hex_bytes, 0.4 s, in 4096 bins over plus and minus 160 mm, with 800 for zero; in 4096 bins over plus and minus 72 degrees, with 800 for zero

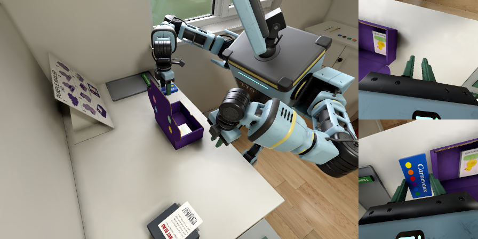R -76 566 751, -1 100 1, 49 2 -87, 54. L 129 545 409, -9 99 15, 49 17 -86, 20. Base. Camera 1512, -1 72 69, 100 1 0

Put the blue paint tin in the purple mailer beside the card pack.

713C4D8708008008008F6800800800800800800D1C800800800
